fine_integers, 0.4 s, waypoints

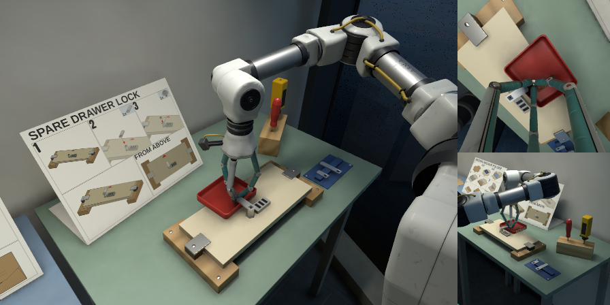R 467 -29 69, -1 0 -100, 42 -91 -1, 7, tips 0 -10 200, 8 5 200, -9 5 200. Base. Camera 83 406 625, 56 -59 -58, -71 -71 3
46667,-2871,6931,-30635,-6740,111,738,0,-1010,19981,846,510,19985,-903,494,19966,0,0,0

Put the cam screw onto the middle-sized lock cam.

46689,-2786,6927,-30636,-6736,112,0,0,-313,19855,182,133,19809,-206,159,19804,6,-13,-1
